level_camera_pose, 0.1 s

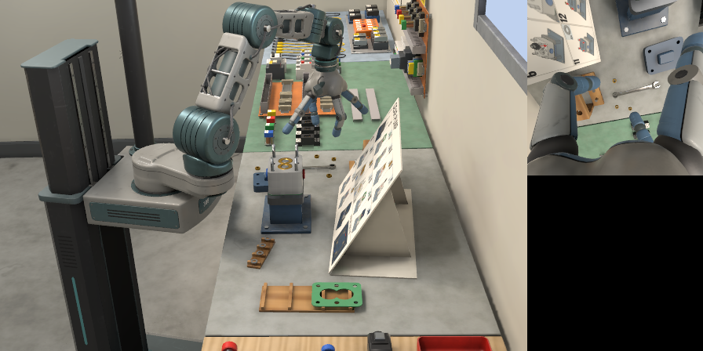R 131 746 1799, -1 100 0, -48 0 88, 80, tips 0 -46 158, 124 0 138, 0 52 158, -124 0 138. Base. Camera 1713, -2 44 90, 100 5 0
R533687700499600500452500588080t500500500i500500500m500500500r500500500 B500500500

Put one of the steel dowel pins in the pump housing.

R542694707500600501472499596058t500513500i500500499m500487500
